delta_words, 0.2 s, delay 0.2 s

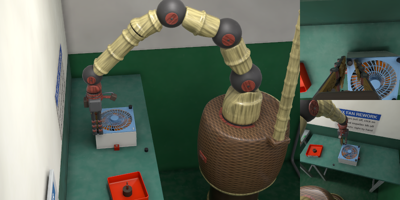R -230 1232 1492, 1 100 0, -12 0 99, 26. Base. Camera 1344, 0 59 81, 100 0 0

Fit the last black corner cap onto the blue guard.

R up 4 tipaway 0
